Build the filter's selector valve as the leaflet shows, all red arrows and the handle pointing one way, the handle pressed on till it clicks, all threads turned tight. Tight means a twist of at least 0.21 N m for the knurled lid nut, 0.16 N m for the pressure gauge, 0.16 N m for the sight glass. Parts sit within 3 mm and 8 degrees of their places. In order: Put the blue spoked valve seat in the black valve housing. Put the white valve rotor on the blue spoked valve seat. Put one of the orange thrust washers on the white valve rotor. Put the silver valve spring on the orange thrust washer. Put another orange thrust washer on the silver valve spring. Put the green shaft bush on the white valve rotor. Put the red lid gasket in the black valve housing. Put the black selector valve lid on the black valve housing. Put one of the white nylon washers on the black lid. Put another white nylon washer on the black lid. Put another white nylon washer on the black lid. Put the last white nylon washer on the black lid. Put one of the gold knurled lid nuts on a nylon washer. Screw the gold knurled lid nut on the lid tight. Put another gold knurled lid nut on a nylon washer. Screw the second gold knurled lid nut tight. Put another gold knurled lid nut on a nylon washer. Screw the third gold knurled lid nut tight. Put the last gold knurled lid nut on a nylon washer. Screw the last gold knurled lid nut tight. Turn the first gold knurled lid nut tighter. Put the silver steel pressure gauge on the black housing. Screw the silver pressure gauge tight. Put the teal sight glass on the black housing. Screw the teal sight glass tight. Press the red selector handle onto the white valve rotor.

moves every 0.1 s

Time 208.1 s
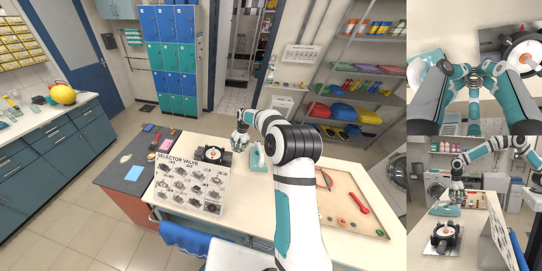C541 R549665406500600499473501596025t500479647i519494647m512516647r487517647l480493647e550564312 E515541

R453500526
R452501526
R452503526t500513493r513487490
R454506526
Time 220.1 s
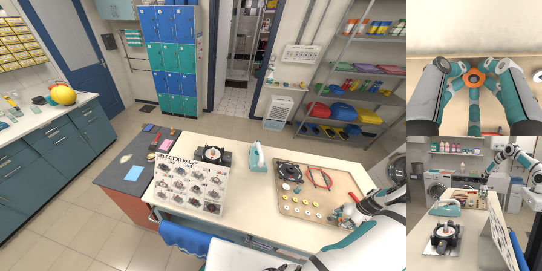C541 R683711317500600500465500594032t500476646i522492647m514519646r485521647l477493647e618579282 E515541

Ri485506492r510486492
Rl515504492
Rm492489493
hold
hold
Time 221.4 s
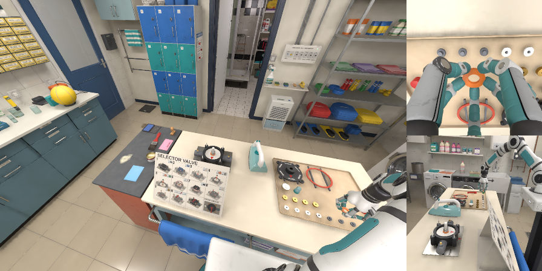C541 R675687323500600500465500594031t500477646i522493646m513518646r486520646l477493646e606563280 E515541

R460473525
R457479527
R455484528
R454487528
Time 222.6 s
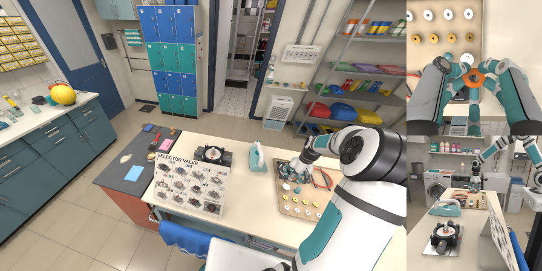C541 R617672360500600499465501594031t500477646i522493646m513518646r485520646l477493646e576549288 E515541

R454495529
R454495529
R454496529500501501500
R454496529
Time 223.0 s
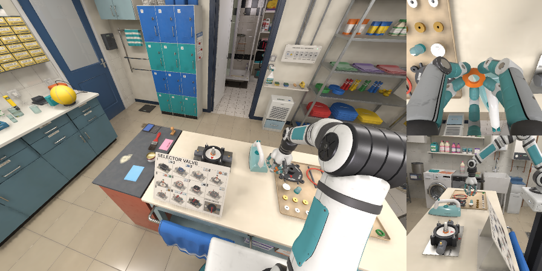C541 R597670372500600499466501594031t500477646i522493646m513518646r485520646l477493646e568550293 E515541

R454496528
R454496528
R455497529
R455497529
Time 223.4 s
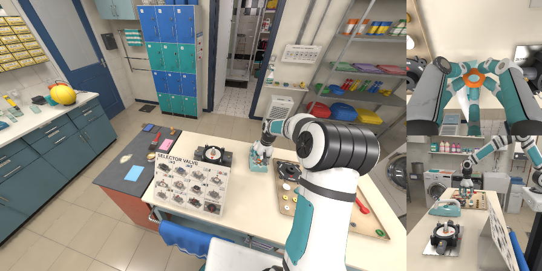C541 R577669385500600499466501594031t500477646i522493646m513518646r485520646l477493646e561553300 E515541

R454498529
R454498529
R455498528
R455499528
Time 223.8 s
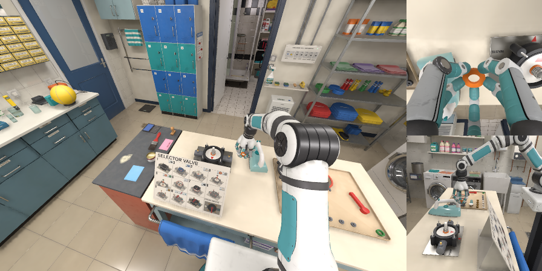C541 R559668396500600499466501594031t500477646i522493646m513518646r485520646l477493646e554559307 E515541

R455499529
R455499529501501500500
R455500529
R455502528
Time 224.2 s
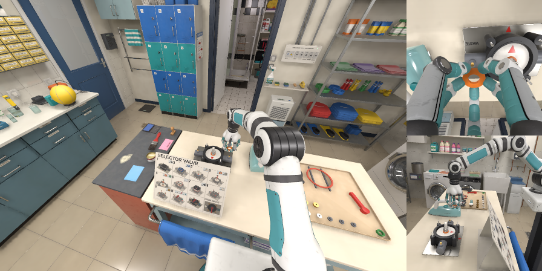C541 R537668411500600499467501594031t500477646i522493646m513518646r485520646l477493646e545569316 E515541

R455504528
R456506528
R463512523
R472518517
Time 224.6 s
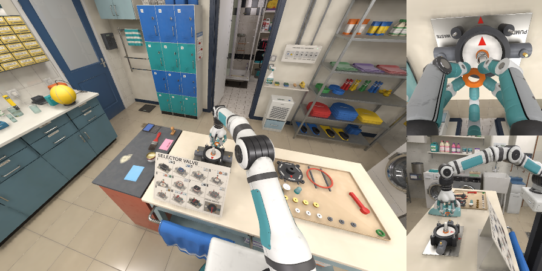C541 R519672422500600499467501594031t500477646i522493646m513518646r485520646l477493646e537586325 E515541

R486520508
R496520502
R501511499501500501500
R502504498
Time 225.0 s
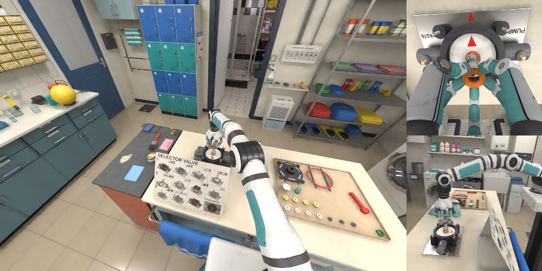C541 R514680425500600499467501594031t500477646i522493646m513518646r485520646l477493646e535594327 E515541

hold
hold
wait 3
R502498498t499510496i487507493m493487493l516504492
hold
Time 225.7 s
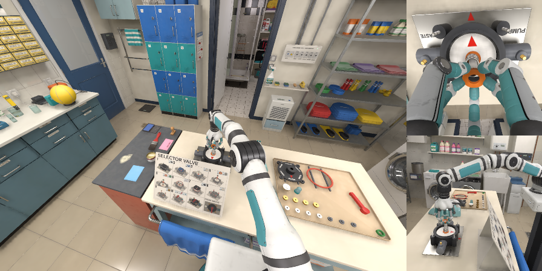C541 R515680425500600500467500594031t500477646i522493646m513518646r485520646l478493646e535593327 E515541

R502499498
hold
R501499498
R501501498
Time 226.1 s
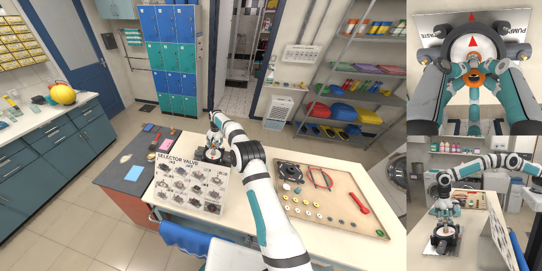C541 R515680425500600500467500594031t500477647i522493646m513518646r486520646l478493646e535593327 E515541

R501505498
R501509498
R501509498
R501511498
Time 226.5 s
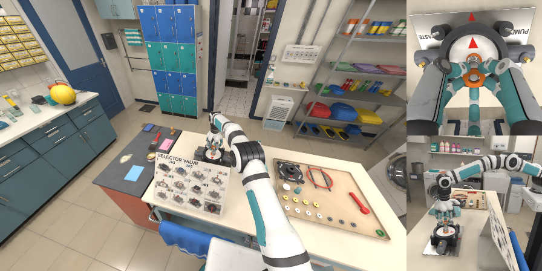C541 R515684424500600500467500594031t500477647i522493646m513518646r486520646l478493646e535594328 E515541

R501515498
R501517499
R501515499
R501509498
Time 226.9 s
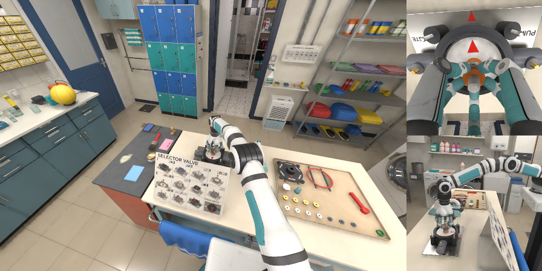C541 R515690425500600500467500594031t500477647i522493646m513518646r486520646l478493646e535598329 E515541

R501503498
hold
hold
Rt500508496i489505494m494490494r508489494l513504493
Rt500503499i496502498m498496498r503496498l505502498
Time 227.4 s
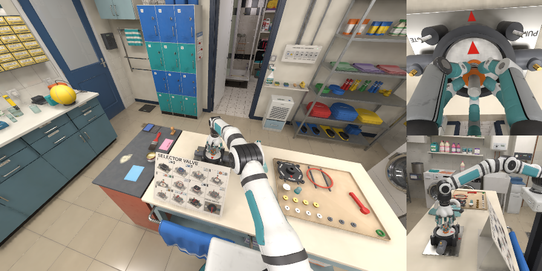C541 R515692425500600500467500594031t500477647i522493646m513518646r486520646l478493646e535598329 E515541

Rt500499500i501500500m500501500r499500500l499500500
Rr499500500
Rt500499500m500501500r499500500
Rt500499500i501500500m501500500r500501500l500499500
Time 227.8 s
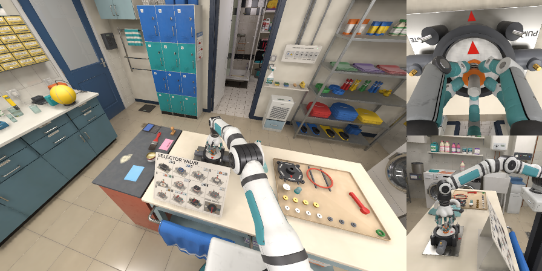C541 R515692425500600500467500594035t500475647i524492647m514520646r484521647l476492647e535598329 E515541

Rt500497500i502499500m502502500r499502500l498499500
Rt500495500i505498500m503504500r497504500l495498500
hold
Rr499502500l497499500
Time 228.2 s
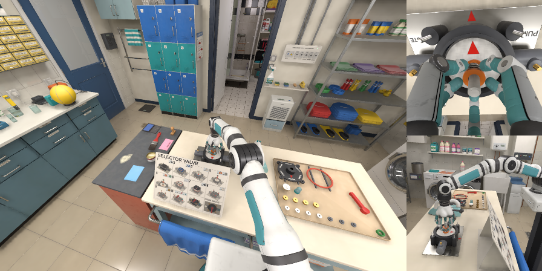C541 R515692425500600500467500594042t500471647i527491647m517523646r482524647l472491647e535598329 E515541

hold
Rr501499500
hold
Rr500499500
hold
Rt500502500i498501500m499499500r501498500l502501500
R501490498t500503499i497501499m499498499r502498499l503501499
